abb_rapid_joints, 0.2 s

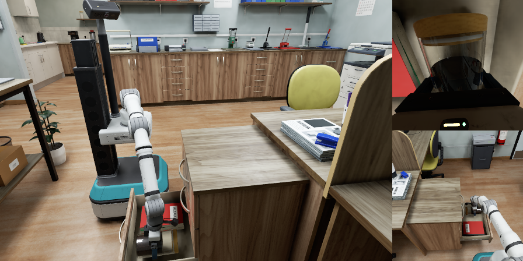R joints 78 90 47 -6 45 106, 184 -665 65, -8 1 -100, 0 -100 -1, 100. Torso joints 216. Camera 271 -1392 955, 13 90 -41, 99 -15 -1
MoveAbsJ [78.1,89.9,46.6,-5.9,45.3,106.3], vmax, fine, tool0;
g_MoveTo 99.9;
Set_torso [216.4];

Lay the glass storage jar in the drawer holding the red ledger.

MoveAbsJ [78.0,90.6,45.5,-6.2,45.6,106.5], vmax, fine, tool0;
g_MoveTo 89.9;
